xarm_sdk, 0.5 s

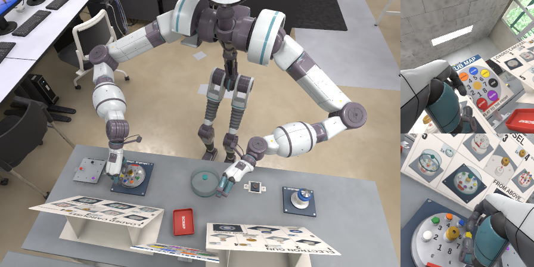R 754 -241 32, 5 -1 -100, 99 16 5, 7, tips 25 38 132, 29 75 135, 9 56 78. L 701 249 173, 76 -13 -64, -63 12 -77, 14, tips 24 -34 133, 26 -83 136, 9 -54 93. Camera 1059 344 1104, -53 -26 -81, -42 91 -2
right.set_servo_cartesian([753.8, -241.4, 32.1, 177.2, 0.9, 98.9])
right.set_gripper_position(50)
right.move_thumb(24.6, 38.0, 132.4)
right.move_index(28.7, 74.5, 135.0)
right.move_middle(9.0, 56.2, 78.2)
left.set_servo_cartesian([701.3, 249.1, 173.5, -129.9, 0.3, -100.0])
left.set_gripper_position(103)
left.move_thumb(24.2, -33.7, 133.1)
left.move_index(25.6, -82.5, 135.5)
left.move_middle(8.8, -54.5, 93.2)

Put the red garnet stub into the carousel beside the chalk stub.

right.set_servo_cartesian([769.8, -315.9, 66.7, 177.3, 0.6, 96.1])
right.set_gripper_position(86)
right.move_thumb(24.6, 35.5, 133.1)
right.move_index(25.7, 81.3, 135.0)
right.move_middle(9.0, 54.1, 92.3)
left.set_servo_cartesian([701.2, 249.3, 174.0, -129.9, 0.3, -100.0])
left.set_gripper_position(105)
left.move_thumb(24.4, -33.2, 133.0)
left.move_index(25.4, -82.5, 135.5)
left.move_middle(8.8, -54.5, 93.3)
